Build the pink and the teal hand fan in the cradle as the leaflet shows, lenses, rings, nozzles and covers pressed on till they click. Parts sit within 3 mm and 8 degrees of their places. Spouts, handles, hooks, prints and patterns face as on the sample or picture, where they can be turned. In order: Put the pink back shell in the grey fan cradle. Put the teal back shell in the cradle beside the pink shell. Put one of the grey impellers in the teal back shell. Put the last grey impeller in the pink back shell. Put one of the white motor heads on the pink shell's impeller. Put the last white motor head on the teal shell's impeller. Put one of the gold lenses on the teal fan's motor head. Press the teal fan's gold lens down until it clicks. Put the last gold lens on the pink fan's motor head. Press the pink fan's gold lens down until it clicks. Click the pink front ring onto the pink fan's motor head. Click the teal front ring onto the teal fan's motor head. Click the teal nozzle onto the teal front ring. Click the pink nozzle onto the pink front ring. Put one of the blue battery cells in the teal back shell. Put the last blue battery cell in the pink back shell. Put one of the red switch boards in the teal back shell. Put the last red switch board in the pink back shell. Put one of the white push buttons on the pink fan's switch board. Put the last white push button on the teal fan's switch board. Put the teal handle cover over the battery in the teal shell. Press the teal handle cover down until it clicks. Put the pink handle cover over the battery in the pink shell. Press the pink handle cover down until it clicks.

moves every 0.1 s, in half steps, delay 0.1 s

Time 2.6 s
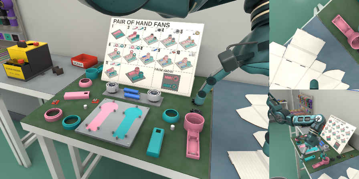C531 R552553318500600500506500600148t500416653i573542653m427542653e493496307

hold
R499500502
R494502508501496498500
R483504521501490498500
R472508532502484496500
R460508544504478495500
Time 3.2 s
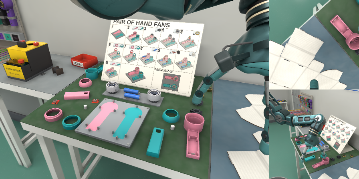C531 R551553319500600501504499600148t500416653i573542653m427542653e491497308

R448508552504472495500
R439508555505468493500
R428508555505464493500
R416504552506460492500
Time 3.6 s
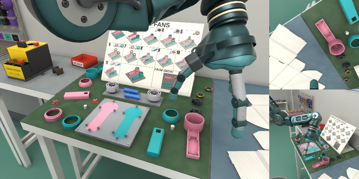C531 R539555331504600504482497598148t500416653i573542653m427542653e480504309

R407498546507458492500
R404494538507458492500
R404490528506458492500
R406486518505460493500
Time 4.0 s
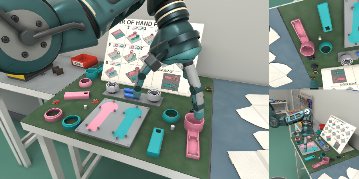C531 R520555342509599511452495588148t500416653i573542653m427542653e462512304

R412482509507462494500
R421480502507464494500
R431480495504470495500
R443482492503474497500
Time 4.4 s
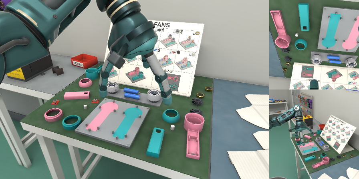C531 R500551344511598518428495570148t500416653i573542653m427542653e448517294

R458484491503480497500
R472488495503486497500
R484492498503492499500
hold
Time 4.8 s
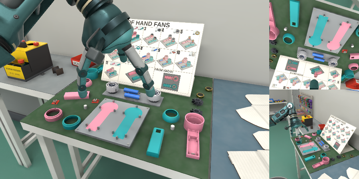C531 R490547343511597522418496557148t500416653i573542653m427542653e443518286

hold
hold
B501500497
B504500489
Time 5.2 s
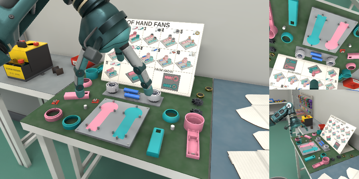C531 R489547343510597522418496556148t500416653i573542653m427542653e443518286

B509500477
B515500465
R501502503 B519499455
R503502503 B523499445
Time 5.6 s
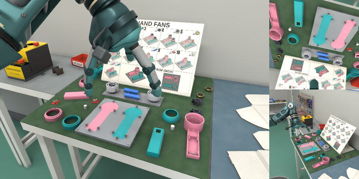C531 R494546343512597522421496561148t500416653i573542653m427542653e445518289

B526499438
B528498432
B530498426
B532498424
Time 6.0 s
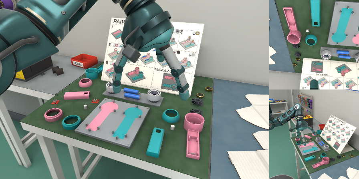C531 R513547342516597519436496577148t500416653i573542653m427542653e451518299

B532498424
B531498424
B530498427
B529498432
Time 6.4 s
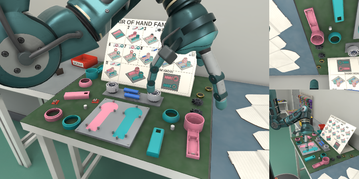C531 R530547338519597515453496588148t500416653i573542653m427542653e462518309

B526498438
B522498446
B518499457
B514499468
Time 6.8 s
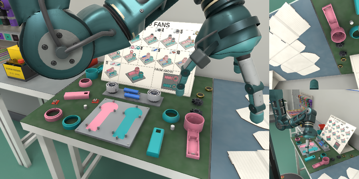C531 R546547329522597511473496596148t500416653i573542653m427542653e472518315

B509499478
B504499490
R497500501
hold
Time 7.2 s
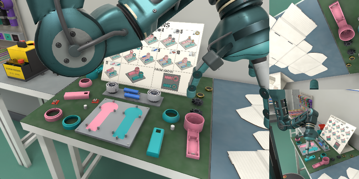C531 R550547327523597509478496598148t500416653i573542653m427542653e476518317

hold
R500500500
hold
hold
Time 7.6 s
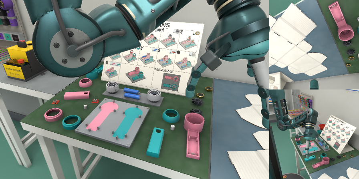C531 R549547327523597509478496597148t500416653i573542653m427542653e476518317

hold
R501510509502504501500t500501500i499500500m501500500 B500500500
R502526520503510503500t500507500i494497500m506497500
R506548539505520504500t500512500i490494500m510494500
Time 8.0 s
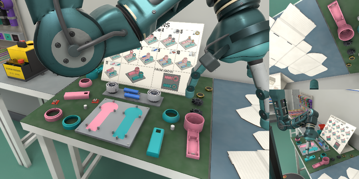C531 R549549328522597510481495598148t500417653i572542653m428542653e477518317

R508566555507526505500t500511500i490494500m510494500
R508580566506530507500t500509500i491495500m509495500
R511586569508532506500t500506500i491495500m509495500
R508588570508532506500t500505500i491495500m509495500
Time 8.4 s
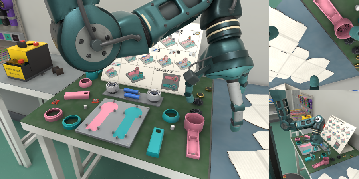C531 R551562339520597509498491600125t500429653i561535653m439535653e482517320

R505586571507534505500t500505500i491495500m509495500
R505582573507536505500t500506500i491495500m509495500
R500572569503538508500t500508500i490494500m510494500
R488548560497542512500t500508500i491495500m509495500
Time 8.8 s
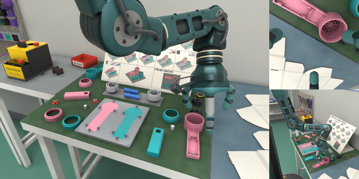C531 R552583357518598509528486595101t500437653i549528653m451528653e492515329

R478522549495540513500t500508500i496498500m504498500
R478510532494530510500t500508500i497498500m503498500
R484508517494520508500t500508500
Rt500501500i493496499m507496499
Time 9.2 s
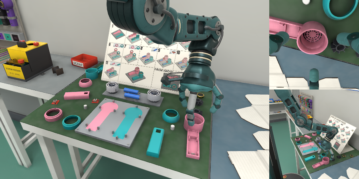C531 R548588365512599501551493586086t500446653i543525653m457525653e502509340

R497500501t500501500i499500500m501500500
Rt500502500
hold
R501502498i497498500m503498500
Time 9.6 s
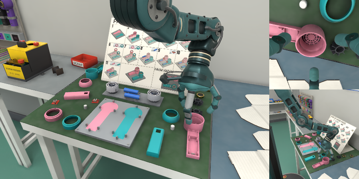C531 R547588366510599499554495584079t500450653i540523653m460523653e503508341

R504514495t500505500i495497500m504497500
R506524492t500505500
R505528493t500505500i495497500m505497500
R504528495t500506500i495497500m505497500
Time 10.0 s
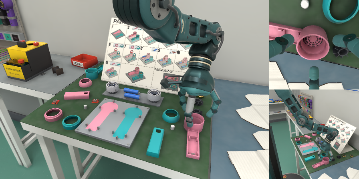C531 R548592365510599499554495584070t500455653i537521653m463522653e504507342

R502522496t500506500i495497500m505497500
R501516498t500506500i495497500m505497500
R500510500t500506500i495497500m505497500
R500506500t500506500i499500500m505497500
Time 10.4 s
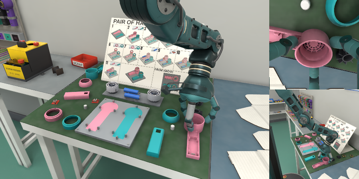C531 R548596365510599499554495584058t500462653i532518653m468518653e507506344

R500504500t500502499i498499499m502499499
Rt500508497i489494496m510494496
Rt500514495i480489493m518490493
Rt500518494i477487491m522488491
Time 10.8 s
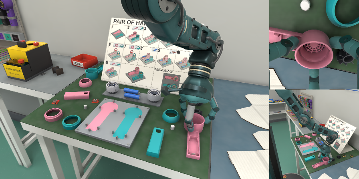C531 R548597365510599499554495584056t500463653i532518653m470518653e508505344

R500498500
R497488501
R493476508502502496500
R472462527503506488500
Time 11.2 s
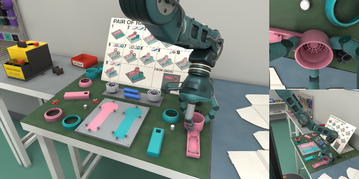C531 R548595365511599500554494584053t500464652i530518652m471517652e507506343

R443452548504510480500
R418456564507512477500
R403472573510512476500
R393488571511512485500
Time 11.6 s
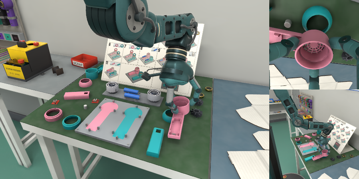C531 R535586376526597502559483579053t500464652i530518652m471517652e493512339

R386498561509514493500
R383502554506514502500
R380504546503512510500
R377506536502510516500
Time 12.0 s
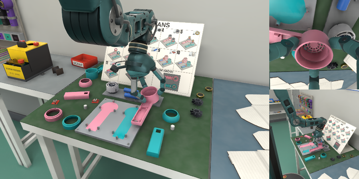C531 R510585389530595504565476572053t500464652i530518652m471517652e482514338

R376510529501506518500
R382512508496494520500
R392512488492480520500
R427514483491480518500
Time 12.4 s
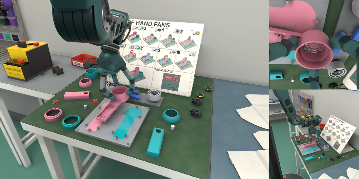C531 R483587393518598502567486573053t500464652i530518652m471517652e477514341

R462516487493486512500
R485510494497494507500
R496502498498498504500
hold
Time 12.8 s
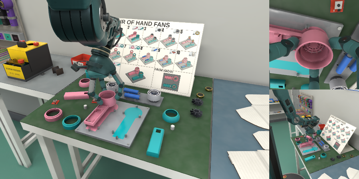C531 R475590390511599499561494579053t500464652i530518652m471517652e475514341

hold
R500500500
Rm521489492
R503502499m521489492
R506508496499500502500m521489492
R507512494m521489492
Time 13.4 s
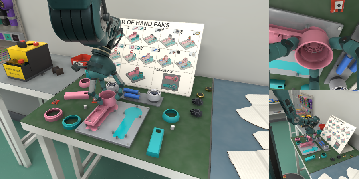C531 R476590390510599499561495579053t500464652i530518652m471517652e475514342

R506514496m521490492
R503514499m521490492
R500512500m521490492
R498508499m521490492
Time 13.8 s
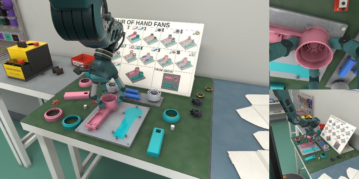C531 R477593390510600498561495579053t500465652i530518652m471517652e475514342

R498506499m521490492
R500504500m521490492
Rm521490492
Rm521490492
